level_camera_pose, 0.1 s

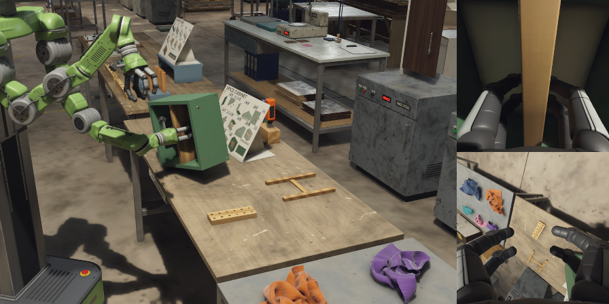R -286 509 1704, 33 88 -34, -62 48 62, 56, tips 18 -36 136, 18 37 136, -18 36 136, -18 -36 136. L -179 794 2146, 71 1 70, 68 -24 -69, 9, tips 18 13 145, 18 -12 145, -18 -12 146, -18 13 146. Base. Camera 988, 0 39 92, 100 0 0
R429627676533588466438548562056t500500500i500500500m500500500r500500500 L455698787571501570568476431009t500500500i500500500m500500500r500500500 B500500500

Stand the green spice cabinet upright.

R428627676533588466438548562056 L455694786571499570566464434000t500472484i500539473m500540472r500459473
